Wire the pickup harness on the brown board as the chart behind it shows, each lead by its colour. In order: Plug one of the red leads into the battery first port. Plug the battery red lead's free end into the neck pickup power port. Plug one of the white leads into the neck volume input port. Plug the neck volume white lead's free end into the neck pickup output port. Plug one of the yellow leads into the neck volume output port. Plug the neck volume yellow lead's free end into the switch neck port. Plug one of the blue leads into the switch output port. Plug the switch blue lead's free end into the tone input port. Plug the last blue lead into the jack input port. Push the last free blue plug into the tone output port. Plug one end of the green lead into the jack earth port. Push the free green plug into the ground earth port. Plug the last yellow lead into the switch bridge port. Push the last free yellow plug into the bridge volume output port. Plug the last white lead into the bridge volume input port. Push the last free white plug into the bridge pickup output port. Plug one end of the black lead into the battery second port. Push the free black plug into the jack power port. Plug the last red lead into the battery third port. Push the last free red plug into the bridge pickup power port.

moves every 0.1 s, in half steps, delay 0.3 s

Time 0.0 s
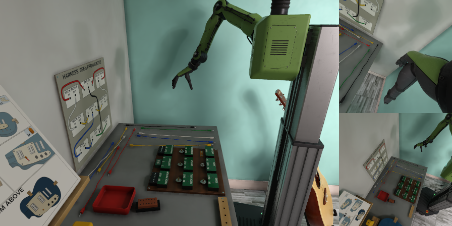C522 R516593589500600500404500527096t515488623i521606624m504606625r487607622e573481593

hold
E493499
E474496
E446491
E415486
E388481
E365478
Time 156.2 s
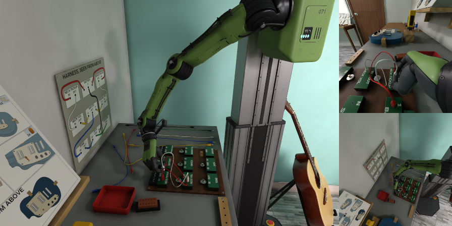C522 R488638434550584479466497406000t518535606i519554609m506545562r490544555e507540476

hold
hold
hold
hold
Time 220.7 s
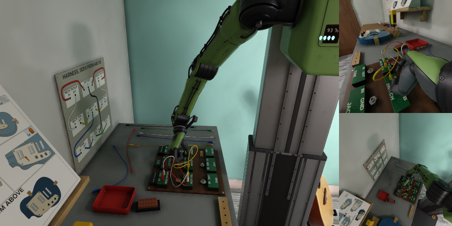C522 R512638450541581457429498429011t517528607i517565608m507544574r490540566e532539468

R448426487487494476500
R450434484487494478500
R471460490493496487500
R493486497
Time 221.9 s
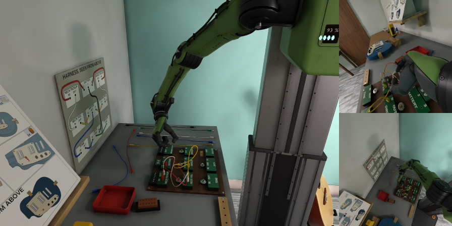C522 R498616447561564452435506425010t517529607i518565608m507544574r490540566e516527468

hold
B499500495
B498500485
B496500473
R503500503 B494500463
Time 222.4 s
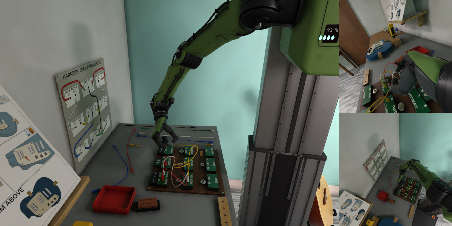C522 R498616447561564452435506425010t517529607i518565608m507544574r490540566e516527468

B493500454
B492500446
B491501439
R503500501500502500500 B490501433
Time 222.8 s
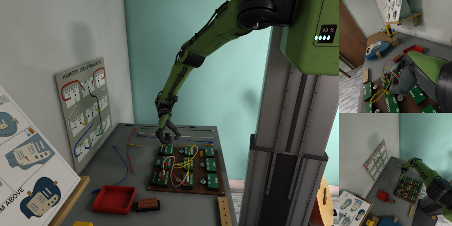C522 R502616456557564448429506430010t517529607i518565608m507544574r490540566e521527476

B489501428
B488501425
B488501422
R500498500500500500500 B488501422
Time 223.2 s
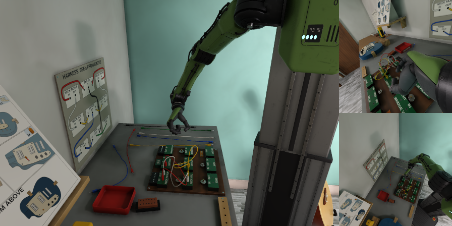C522 R514616477546564438417506444010t517529607i518565608m507544574r490540566e536527493

B488501422
B488501425
B489501429
B490501434
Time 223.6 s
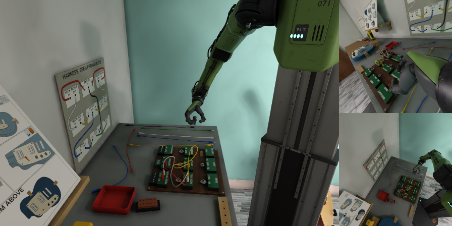C522 R538616504528563428405506468010t517529607i518565608m507544574r490540566e567527514

B491501441
B492501449
B493500458
R497500498 B495500467
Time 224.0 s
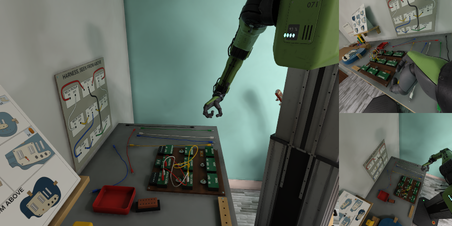C522 R558616518514563424401506487010t517529607i518565608m507544574r490540566e585527522

B497500476
B498500486
hold
hold
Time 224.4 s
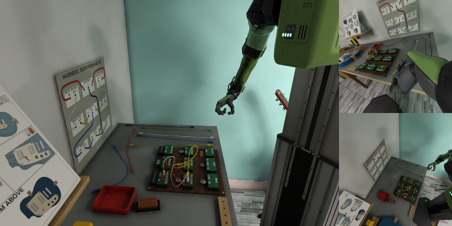C522 R574616525503563423400506500010t517529607i518565608m507544574r490540566e602527526

hold
hold
hold
R471506494504494509500
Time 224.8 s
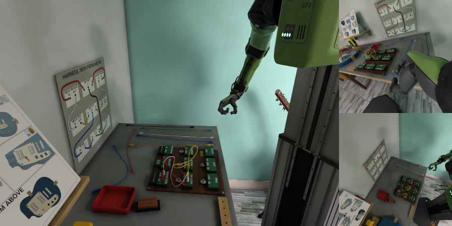C522 R577616526502563423400506503010t517529607i518565608m507544574r490540566e605527526

R440512489510490516500
R420516485514486521500
R409516484517484524500
R405512482517486527500
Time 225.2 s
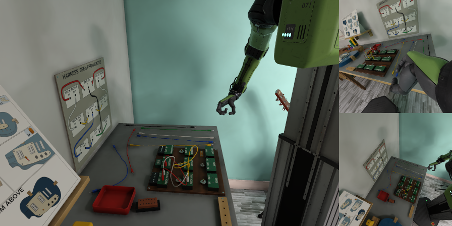C522 R573617526501565424400501500010t517529607i518565608m507544574r490540566e604528526

R409510484517486527500
R407510483520488526500
R407510483520490526500
R407506483522490527500
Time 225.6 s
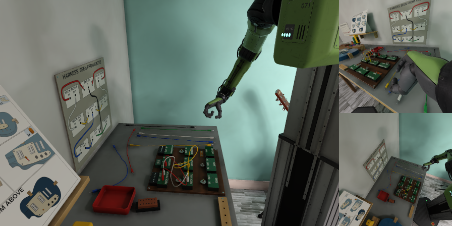C522 R553620522496574433402484488010t517529607i518565608m507544574r490540566e596531527

R407504483523490525500
R406504485523492525500
R406500485523494525500
R406498485525496525500
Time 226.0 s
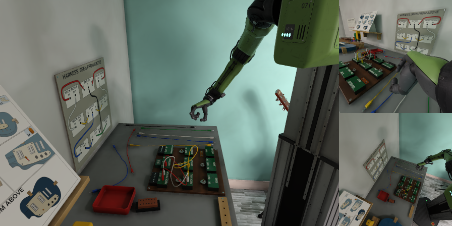C522 R532622519486582444409467475010t517529607i518565608m507544574r490540566e588533526

R408498486526496523500
R408494486526498523500
R408492486526498523500
R408490486526500523500
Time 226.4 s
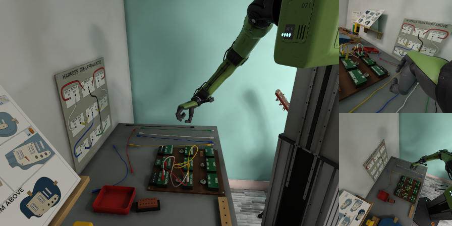C522 R511622516472587459417456464010t517529607i518565608m507544574r490540566e581535525

R408486486529502522500
R408484486530504520500
R410480487528504519500
R410478487528506519500
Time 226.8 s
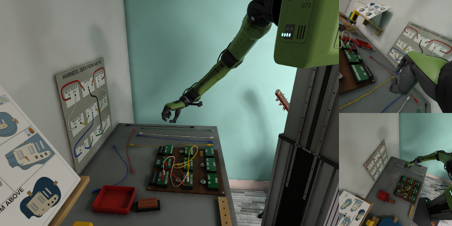C522 R490620514457587477426451454010t517529607i518565608m507544574r490540566e574538523

R410476487529508518500
R412472488530510516500
R413466486531510514500
R413460486532512512500
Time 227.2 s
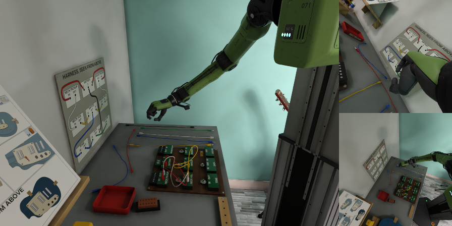C522 R469615512444583498431452446010t517529607i518565608m507544574r490540566e567540520

R414458487531512510500
R417452486532514508500
R417446486531514505500
R420440485530516502500
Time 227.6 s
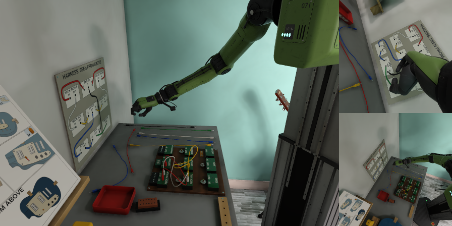C522 R449607510437575522431459441010t517529607i518565608m507544574r490540566e559543515

R422436484530516498500
R430430484530516495500
R439430484524514492500
R453438487520512492500
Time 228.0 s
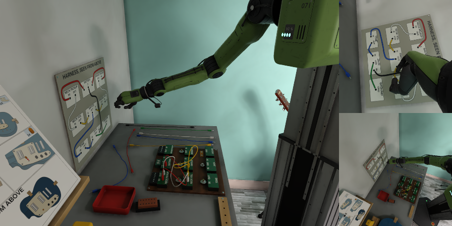C522 R430593508440564549424473441010t517529607i518565608m507544574r490540566e546546506

R465450489515510492500
R482470495
R494488499503502499500
hold
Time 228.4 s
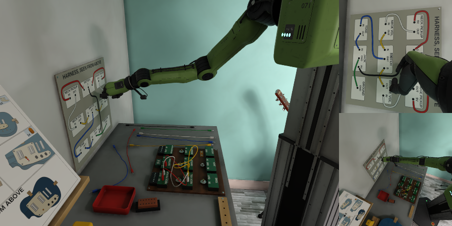C522 R420581505448559562418486445010t517529607i518565608m507544574r490540566e537546499

hold
hold
hold
R502500501
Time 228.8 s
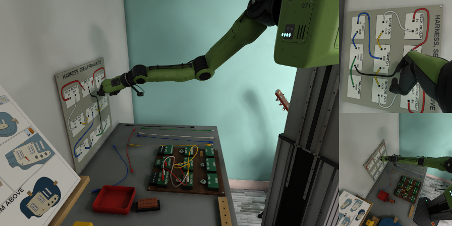C522 R418578505450558564417488446010t517529607i518565608m507544574r490540566e534545497

R504500502
hold
hold
hold
R500504500
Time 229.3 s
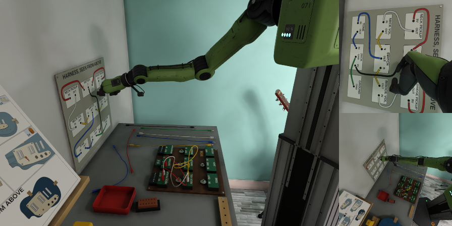C522 R419578505450558564417488446010t517529607i518565608m507544574r490540566e535545497

R500510500e500510500
R500520500e500522500
R501532498e500534500
R500542500e500540500
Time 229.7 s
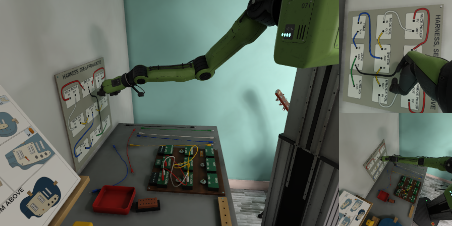C522 R419579505450558564417488446010t517529607i518565608m507544574r490540566e535545497

R500550500e499544497
R499554497e500546496
R499550497e500546496
R501544498e500544500
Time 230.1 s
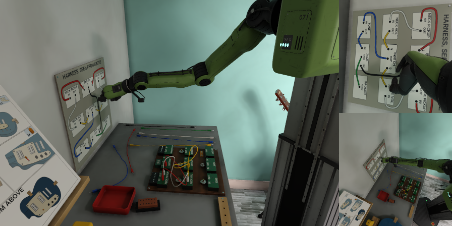C522 R419587505450558564417488446010t517529607i518565608m507544574r490540566e535552497

R501544498e500544500
R500546500e500544500
R500544500e500544500
R501544498e500544500
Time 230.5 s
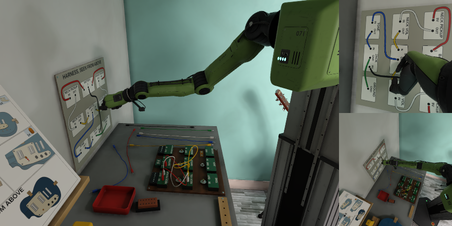C522 R419599505450558564417488446010t517529607i518565608m507544574r490540566e535565496

R501544498e500544500
R501544498e500544500
R500544500e500544500
R500544500e500544500
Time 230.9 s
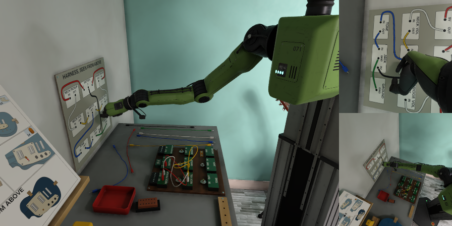C522 R419609505450558564417488446010t517529607i518565608m507544574r490540566e534575496

R500544500e500544500
R501544498e500544500
R501540498e502542501
R501532498e500540504
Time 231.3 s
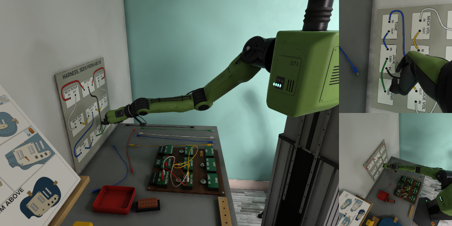C522 R419618505450558564417488446010t517529607i518565608m507544574r490540566e534582496

R500520500e501526503
hold
hold
R500520500498500499500t500498500i500502500
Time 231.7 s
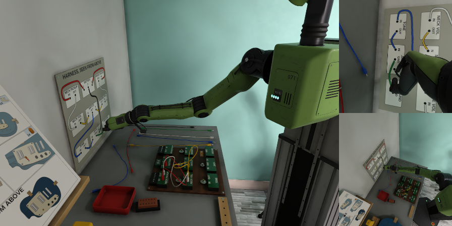C522 R419626505450558564417488446010t517529607i518565608m507544574r490540566e535592497

R499540502496502495500
R499550502494504495500
R500552500494502495500
R502554496494502495500
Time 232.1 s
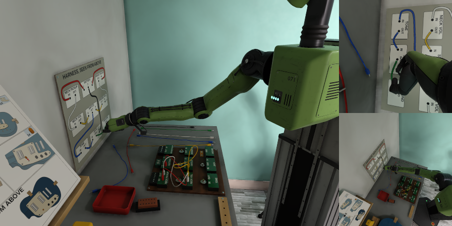C522 R419631505451559564416489447012t517528607i518566608m507544574r490540566e534594495

R503550495493502496500
R503546495495500497500
R503542495497500496500
R502530496497500496500
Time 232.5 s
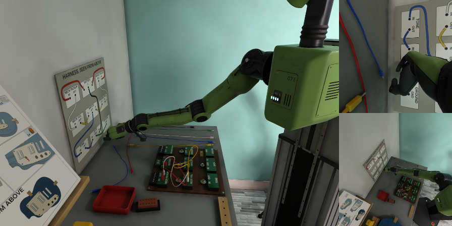C522 R419641505454564562415489449013t517527607i518566608m507544574r490540566e532595491

R503524499
R502518501
R500512500
hold
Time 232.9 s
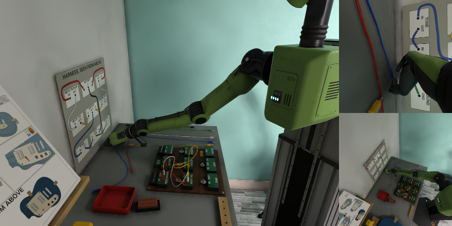C522 R419649504456566561415490449013t517527607i518566608m507544574r490540566e530596487

hold
Rt502500500
hold
Rt503500500
hold
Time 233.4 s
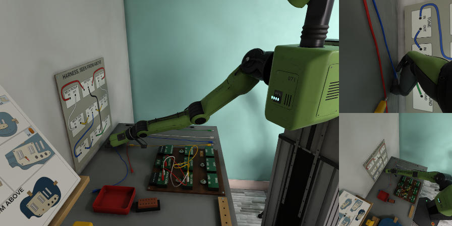C522 R420651504456566560415490449012t516528606i518566608m507544574r490540566e529596486

R499502502t502504501i500496500
Ri500495500
Rt502504500i501495500
R499502502t502503500i501495500
Ri501495500
Rt501502500i500495500
Rt501503500i500495500
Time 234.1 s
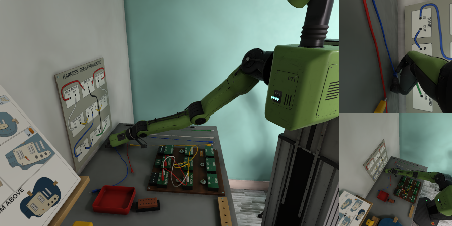C522 R419651504456566560415490449006t516531606i518561608m507544574r490540566e529596486

Rt501504500i500495500
Ri500495500
Rt501501499i500498498
Rt502503498i501497497m500500498r500501498
